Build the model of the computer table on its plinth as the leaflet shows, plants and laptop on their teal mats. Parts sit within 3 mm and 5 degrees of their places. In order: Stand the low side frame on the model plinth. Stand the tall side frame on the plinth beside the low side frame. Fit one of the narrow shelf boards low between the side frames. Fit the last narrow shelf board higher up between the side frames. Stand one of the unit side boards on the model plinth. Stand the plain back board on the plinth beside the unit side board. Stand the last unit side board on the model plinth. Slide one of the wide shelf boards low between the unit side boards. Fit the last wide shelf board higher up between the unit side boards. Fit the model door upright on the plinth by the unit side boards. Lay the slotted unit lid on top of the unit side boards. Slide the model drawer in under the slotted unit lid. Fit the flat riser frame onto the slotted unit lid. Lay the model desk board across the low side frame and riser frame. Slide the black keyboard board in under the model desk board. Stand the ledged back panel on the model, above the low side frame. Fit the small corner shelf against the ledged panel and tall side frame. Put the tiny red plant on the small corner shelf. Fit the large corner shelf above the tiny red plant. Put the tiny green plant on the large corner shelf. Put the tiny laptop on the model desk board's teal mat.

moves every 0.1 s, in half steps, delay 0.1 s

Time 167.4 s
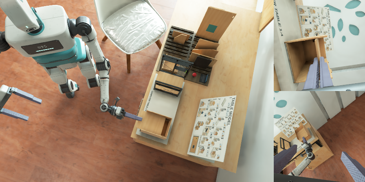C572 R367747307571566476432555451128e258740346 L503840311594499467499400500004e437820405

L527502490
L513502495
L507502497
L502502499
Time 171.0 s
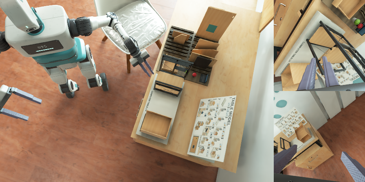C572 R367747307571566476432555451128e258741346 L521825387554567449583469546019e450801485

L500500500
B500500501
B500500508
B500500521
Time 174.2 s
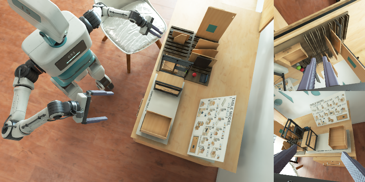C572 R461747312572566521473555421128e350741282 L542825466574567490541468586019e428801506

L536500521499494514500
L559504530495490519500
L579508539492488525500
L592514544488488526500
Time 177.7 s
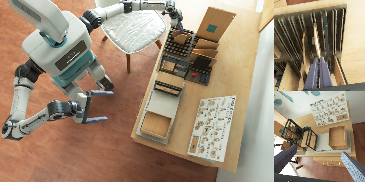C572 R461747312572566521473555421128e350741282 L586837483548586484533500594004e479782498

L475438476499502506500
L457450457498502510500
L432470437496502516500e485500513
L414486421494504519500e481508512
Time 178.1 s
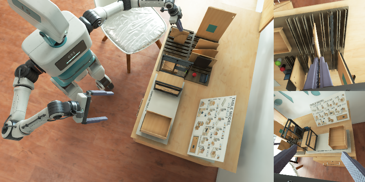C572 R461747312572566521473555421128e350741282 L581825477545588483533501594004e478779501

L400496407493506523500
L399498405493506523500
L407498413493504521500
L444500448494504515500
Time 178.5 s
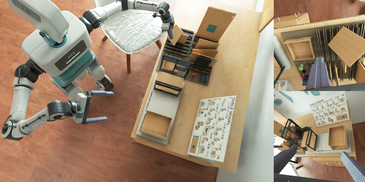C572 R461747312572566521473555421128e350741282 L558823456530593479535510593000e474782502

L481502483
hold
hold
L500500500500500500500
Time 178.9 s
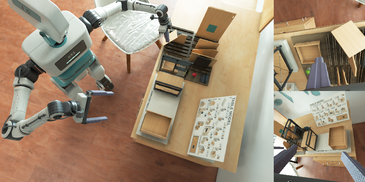C572 R461747312572566521473555421128e350741282 L553823452525594477535513593000e474783502

hold
hold
hold
hold
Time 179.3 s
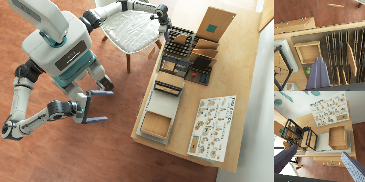C572 R461747312572566521473555421128e350741282 L553823452525594477535513593000e474783502

hold
hold
hold
hold
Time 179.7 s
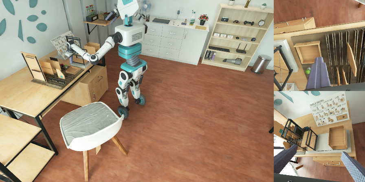C539 R418644792428566479527555579128e529638823 L327720651475594523465513407000e407680602

hold
hold
hold
hold
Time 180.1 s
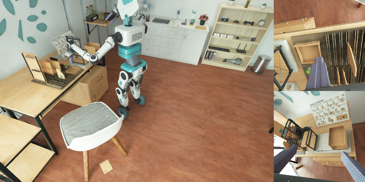C539 R418644792428566479527555579128e529638823 L327720651475594523465513407000e407680602

hold
L509508488493498494540
L523518475487494487540
L537530457479492476540
L547540441472490471540
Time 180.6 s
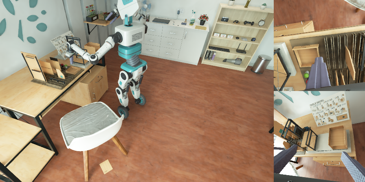C539 R418644792428566479527555579128e529638823 L329722648479596517468510406000e406679601

L555544433467486465540
L560544430466486463540
L558542432466488463540e475452502
L554538439469488468523e468430503
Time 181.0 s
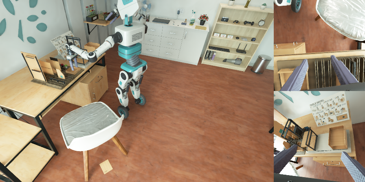C539 R418644792428566479527555579128e529638823 L341732634504600493478494403077e403672601

L542526453475490475500e474442506
L528516470483494484500e479464509
L512508484494496492500
L503502495499498498500
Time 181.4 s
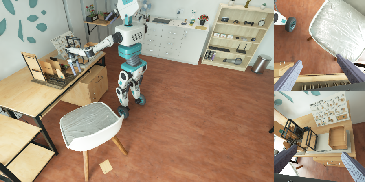C539 R418644792428566479527555579128e529638823 L350738624524594475482479404100e397660602

hold
hold
hold
hold
R499506506494496492500 L517510506501510494500
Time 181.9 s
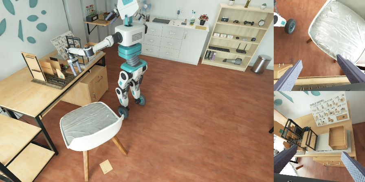C539 R418644792428566479527555579128e528638823 L351738623525593475483479404100e397660602

R495512513487492485500 L537520515503520488500
R491518522478486472500 L562534525502530482500
R489524528472480464500 L581544530504538476500
R490524526472480464500 L583544530504540476500
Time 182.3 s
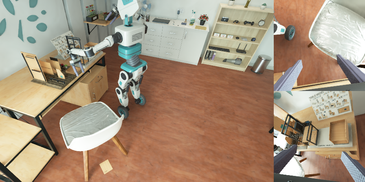C539 R417646794435570471528558577128e522638822 L357741625528592473471481406100e398662602

R492520527473484467500 L577540529503536478500
R494514523478486472500 L566534524503530480500
R493512519483490477500 L551526520504524484500
R497508514489494485500 L532516514502516490500
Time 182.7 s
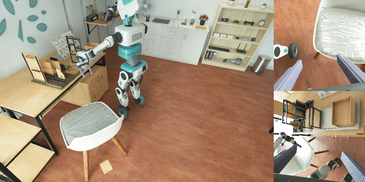C539 R415651800464575444534566567128e503635817 L376751632535587465441492420100e399668603

L513508505501506494500
hold
hold
hold
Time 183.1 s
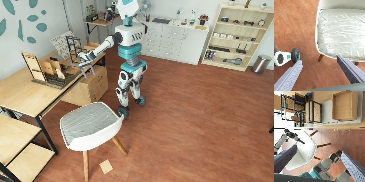C539 R415652802471574440537567565128e496634813 L380754634537585463435496424100e399671603

L498510510500500510500
L495522519501500521500
L492538533502500533500
L487552546503500546500
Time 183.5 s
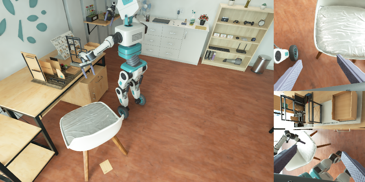C539 R415652802470574440537567565128e496634813 L380756636530588463435491424100e400671603

L485558554503502554500
L484558558505502557500
L484554558505502555500
L485548554506502551500
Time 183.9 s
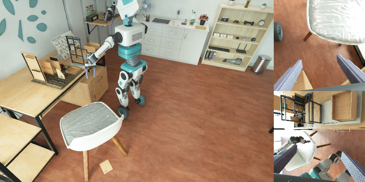C539 R415652802470574440537567565128e496634813 L377767646499593465441471425100e404681604

L488536542505500540500
L492522527504500528500
L495510513
hold
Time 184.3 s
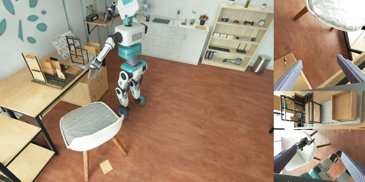C539 R415652802470574440537567565128e496634813 L374777657466588468454455423100e411694608

hold
hold
L503508503501490506500
L508520508501476513500
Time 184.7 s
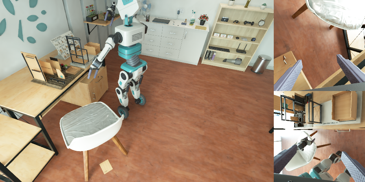C539 R415652802470574440537567565128e496634813 L374777657465588468456454423100e411694608

L513532513503460521500
L519542517506446528500
L522550520507438530500
L523552524507436532500
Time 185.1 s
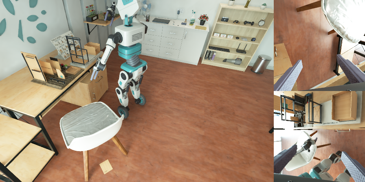C539 R415652802470574440537567565128e496634813 L378785661463583458493452412100e419707617

L527554525506434534500
L529554523506434534500
L529554523506434534500
L529554523506432534500e527524593
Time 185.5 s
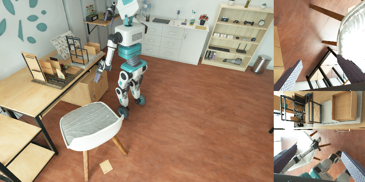C539 R415652802470574440537567565128e496634813 L384797666468575443549461422100e430720636

L529554525508432535500
L529554525508434535500
L529554523507438532500
L525550523507444530500
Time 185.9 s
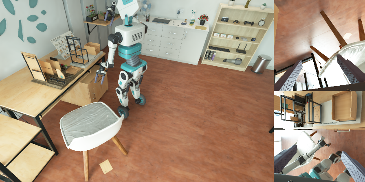C539 R415652802470574440537567565128e496634813 L390810672481571432589483458100e435725658

L521538517505456522500
L516526512505470514500
L509512506504486507500
L502504500501496502500
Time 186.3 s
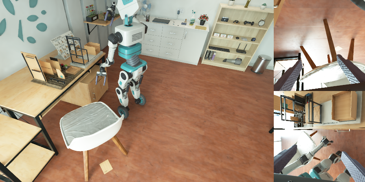C539 R414652802470574440537567565128e496634813 L394817675491571430599498486100e434723673

hold
L500500500
hold
L504504499501502496500
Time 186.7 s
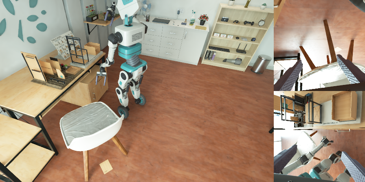C539 R415652802470574440537567565128e496634813 L395817675491571431599499486100e434723673

L516516500506504491500
L533532498512506482500
L548544499519510474500
L560554500526514467500e533510467
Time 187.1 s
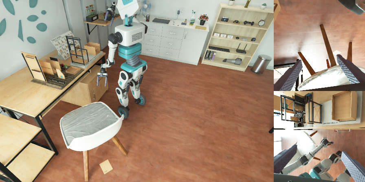C539 R415652802470574440537567565128e496634813 L398821675495575434598492483100e436723671

L568558500533516465500e542510461
L570558498537518466500e549510452
L565554495542520471500e552508445
L556546491544522478500e558502440
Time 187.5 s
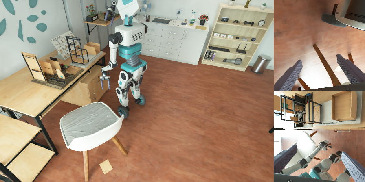C539 R415652802470574440537567565128e496634813 L415835675511590457589472464100e444726662

L542534481544524488500e560496438
L525524471540524495500e560492438
L505514460536524505500e558488440
L492502449530524511500e557482444
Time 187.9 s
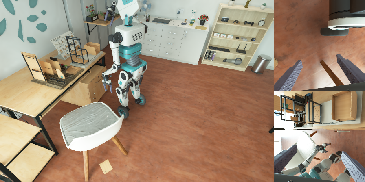C539 R415652802470574440537567565128e496634813 L422841671514597482580478444100e457725649

L494492431521518515500e560478448
L510488414511508515500e562474455
L522486409504502511500e560472465
L521484414498500510500e552476473
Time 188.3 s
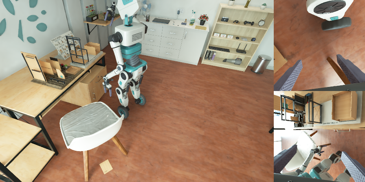C539 R415652802470574440537567565128e496634813 L423840653502600498573497432100e470720637

L513484429496500507500e538480480
L508488450497500505500e526486488
L504494476e514492495
hold
